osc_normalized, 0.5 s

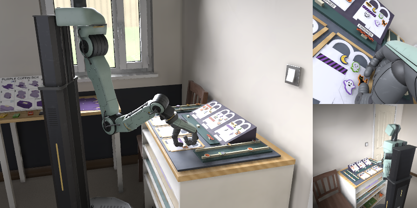R 537 -189 16, 1 0 -100, 97 24 1, 7, tips 22 36 129, 24 73 131, 8 52 88, -13 48 79. Base. Camera 495 -1429 619, -7 95 -30, 100 7 -2

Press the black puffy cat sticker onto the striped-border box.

[-0.005, -0.001, 0.000, 0.000, 0.000, 0.000, 0.99, 0.001, 0.038, 0.001, 0.010, -0.057, 0.001, 0.000, 0.000, 0.000, 0.000, 0.000, 0.000, 0.000, 0.000, 0.000]
